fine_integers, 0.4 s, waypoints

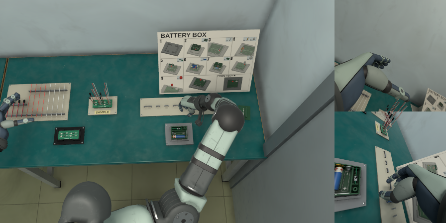R 467 -400 65, -6 10 -99, 85 53 0, 14, tips 12 20 105, 13 58 105, 5 37 63, -8 34 56. L 526 148 387, 30 -95 -9, -95 -28 -13, 81, tips 13 10 103, 18 -89 104, 3 -89 105, -11 -90 102. Base. Camera -4 -146 1279, 38 -14 -92, -33 -94 0
46698,-40018,6521,-14649,-26590,-883,1444,1221,2023,10475,1274,5765,10545,519,3688,6262,-815,3364,5559,52583,14764,38747,14531,-12297,14628,8060,1260,1029,10332,1775,-8898,10428,333,-8947,10526,-1057,-9014,10208,0,0,0

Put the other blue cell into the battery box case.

51612,-44083,4640,-7071,-31750,442,1449,1248,2066,10473,1238,5780,10542,539,3658,6226,-814,3370,5536,52554,14731,38769,14513,-12306,14644,8060,1260,1026,10333,1776,-8897,10428,333,-8946,10527,-1057,-9014,10208,10,-8,2
